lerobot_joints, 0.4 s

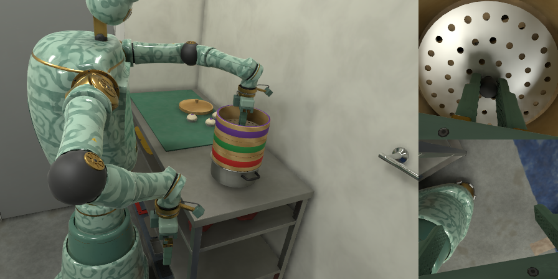R joints 46 91 -83 134 79 -72 71, 239 -380 892, -1 0 -100, 1 -100 0, 110. L joints 99 2 -93 60 130 -109 83, 543 -3 1091, 1 0 -100, -17 -99 0, 20. Torso joints 391. Base. Camera 180 -1006 1579, 21 86 -47, 98 -18 10
{"right_j1.pos": 46.0, "right_j2.pos": 90.7, "right_j3.pos": -83.2, "right_j4.pos": 133.6, "right_j5.pos": 78.9, "right_j6.pos": -72.0, "right_j7.pos": 70.7, "right_grip.pos": 100, "left_j1.pos": 99.2, "left_j2.pos": 2.2, "left_j3.pos": -92.5, "left_j4.pos": 59.8, "left_j5.pos": 129.9, "left_j6.pos": -109.2, "left_j7.pos": 82.9, "left_grip.pos": 18, "t1.pos": 391.4, "forward.pos": 0.0, "left.pos": 0.0, "turn_left.pos": 0.0}

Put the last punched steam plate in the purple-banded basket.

{"right_j1.pos": 46.0, "right_j2.pos": 90.7, "right_j3.pos": -83.2, "right_j4.pos": 133.6, "right_j5.pos": 78.9, "right_j6.pos": -72.0, "right_j7.pos": 70.7, "right_grip.pos": 100, "left_j1.pos": 99.0, "left_j2.pos": 2.3, "left_j3.pos": -92.6, "left_j4.pos": 60.0, "left_j5.pos": 129.5, "left_j6.pos": -108.8, "left_j7.pos": 82.9, "left_grip.pos": 54, "t1.pos": 391.3, "forward.pos": 0.0, "left.pos": 0.0, "turn_left.pos": 0.0}
